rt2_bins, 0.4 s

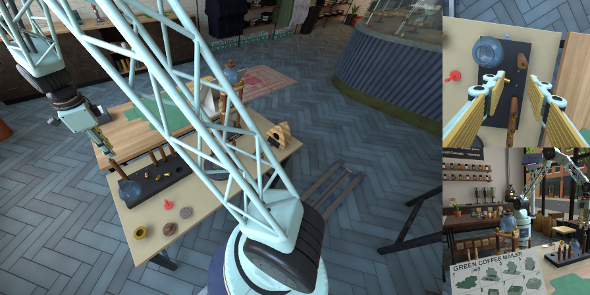R 735 277 1025, -1 -2 -100, 100 -1 -1, 44. Base. Camera 42 163 1581, 53 -40 -75, -60 -80 0

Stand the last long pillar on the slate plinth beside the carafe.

0 134 140 123 127 129 131 191 128 128 128
